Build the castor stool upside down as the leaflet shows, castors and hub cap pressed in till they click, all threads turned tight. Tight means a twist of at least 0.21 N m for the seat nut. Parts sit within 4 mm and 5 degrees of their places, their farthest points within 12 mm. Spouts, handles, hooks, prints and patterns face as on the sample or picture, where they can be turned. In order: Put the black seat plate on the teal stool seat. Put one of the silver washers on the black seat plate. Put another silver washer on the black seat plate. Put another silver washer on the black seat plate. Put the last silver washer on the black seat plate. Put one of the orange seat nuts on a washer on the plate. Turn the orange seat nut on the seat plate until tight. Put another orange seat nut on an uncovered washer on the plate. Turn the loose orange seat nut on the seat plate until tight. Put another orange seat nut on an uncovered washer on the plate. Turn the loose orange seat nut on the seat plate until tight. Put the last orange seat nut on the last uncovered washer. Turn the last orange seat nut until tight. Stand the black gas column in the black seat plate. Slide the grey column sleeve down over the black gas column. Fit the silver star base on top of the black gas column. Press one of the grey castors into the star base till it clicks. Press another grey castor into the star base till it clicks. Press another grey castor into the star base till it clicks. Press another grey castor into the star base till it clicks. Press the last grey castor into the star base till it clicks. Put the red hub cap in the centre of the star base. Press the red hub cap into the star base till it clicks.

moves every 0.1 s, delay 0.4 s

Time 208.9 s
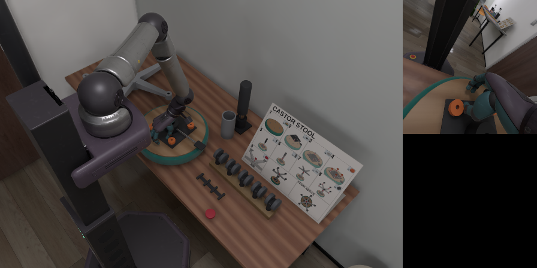C551 R467802490500600500410500457036t508525623i524577625m507577625r490540566l479539559e465667498

R485499481t510500501
R478499490t509505501
R476500501t506509500
R479500512t501512500
R486500520t496513500
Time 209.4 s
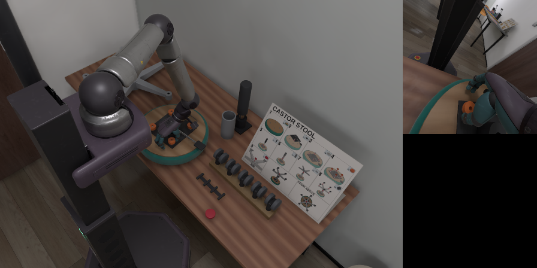C551 R468802482500600500410500457055t514506624i524577625m507577625r490540566l479539559e468666497

R495500526t492512500
R506501526t489506500
R518501519t487497500
R523497512t487491501e509502497
R523490508t490486501
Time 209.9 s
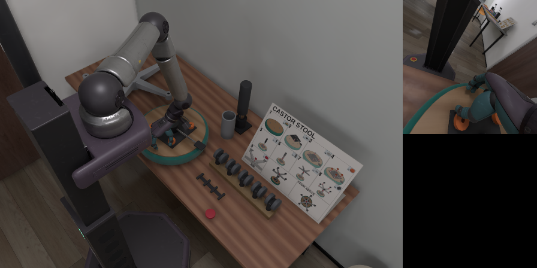C551 R461802485500600499409500458037t527525624i524577625m507577625r490540566l479539559e464666499

R521487502t496485502
R518490494t500489501
R514500489t505497501
R509512491t506501500
R504516495
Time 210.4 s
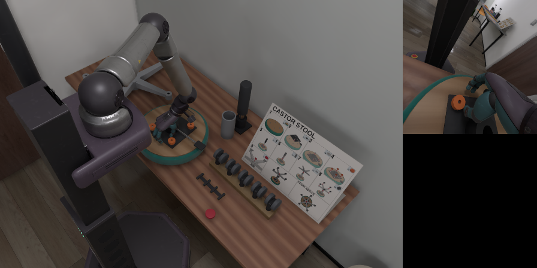C551 R469800492500600500410500457042t509519624i524577625m507577625r490540566l479539559e466665498

R501512498
hold
hold
hold
R500500499500489500500
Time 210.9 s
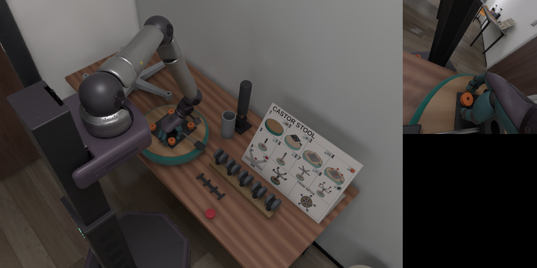C551 R472803489500600500410500457045t514517624i524577625m507577625r490540566l479539559e468669497

R500500499500477500500
R499500499500461500500
R499500499500449500500
R499500499500440500500e428513513
R500500499500439500500e416517509
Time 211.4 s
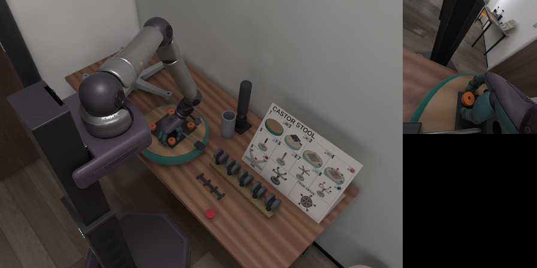C551 R473804489500600500418500443044t515517624i524577625m507577625r490540566l479539559e465670498

R500499500500447500500e420516503
R500498500500459499500e436513498
R500499499500475499500
hold
R500500499500496500500
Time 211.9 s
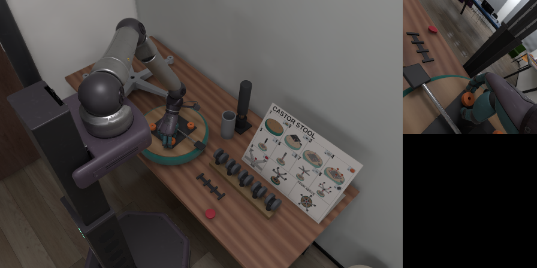C551 R472804489499600500479500402044t515517624i524577625m507577625r490540566l479539559e437675502

hold
R500499499
hold
Rt500505500i500495500m500495500
hold
